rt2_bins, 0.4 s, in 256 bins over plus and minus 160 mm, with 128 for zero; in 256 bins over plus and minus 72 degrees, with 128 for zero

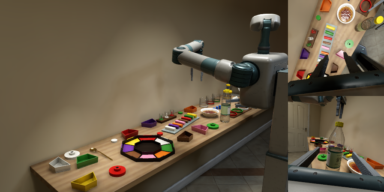R 410 -424 150, 51 86 0, 86 -51 0, 128. L 574 -138 374, 0 0 -100, -84 -55 0, 60. Base. Camera -497 1540 764, 67 -69 -26, -72 -70 -1

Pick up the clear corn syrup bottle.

0 147 159 128 128 128 128 0 128 128 128 128 128 128 136 128 128 128
